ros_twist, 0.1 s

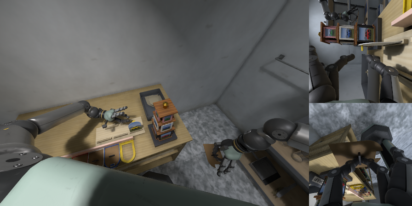R 336 -287 122, -6 23 -97, -97 -23 1, 0, tips 0 -11 143, 23 78 145, 0 6 146, -23 87 142. L 452 270 136, 6 -99 -13, -2 13 -99, 28, tips 0 24 144, 23 -102 129, 0 -22 146, -23 -98 133. Base. Head 11 50. Camera 130 16 742, 63 12 -77, 19 -98 0

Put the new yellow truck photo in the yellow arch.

right_twist: {linear: {x: 0.000, y: 0.000, z: 0.000}, angular: {x: 0.00, y: 0.00, z: 0.00}}
right_gripper: {position: 0.000}
right_thumb: {thumb_x: 0.000, thumb_y: 0.000, thumb_z: 0.000}
right_index: {index_x: 0.000, index_y: 0.000, index_z: 0.000}
right_middle: {middle_x: 0.000, middle_y: 0.000, middle_z: 0.000}
right_ring: {ring_x: 0.000, ring_y: 0.000, ring_z: 0.000}
left_twist: {linear: {x: -0.017, y: -0.093, z: -0.027}, angular: {x: -0.01, y: 0.01, z: 0.10}}
left_gripper: {position: 0.021}
left_thumb: {thumb_x: 0.000, thumb_y: 0.000, thumb_z: 0.000}
left_index: {index_x: 0.000, index_y: 0.000, index_z: 0.000}
left_middle: {middle_x: 0.000, middle_y: 0.016, middle_z: 0.000}
left_ring: {ring_x: 0.000, ring_y: 0.000, ring_z: 0.000}
cmd_vel: {linear: {x: 0.000, y: 0.000}, angular: {z: 0.00}}
head: {pan: 0.00, tilt: 0.00}
